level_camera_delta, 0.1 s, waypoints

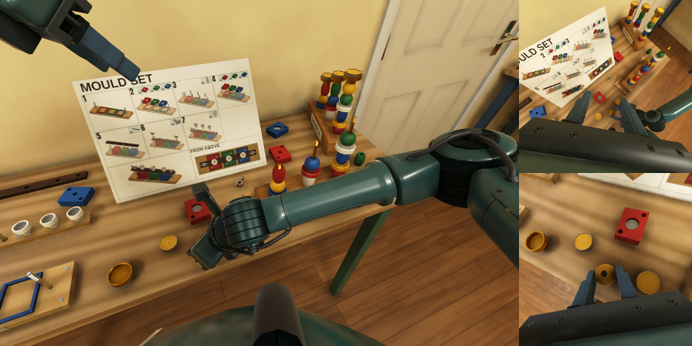R -117 469 263, -47 83 30, 54 0 84, 35. L -192 121 328, 32 81 48, 84 -1 -55, 51. Base. Camera 500, 0 70 72, 100 0 0

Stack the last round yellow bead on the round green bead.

R509460504500500500495 L500500500 B500500500
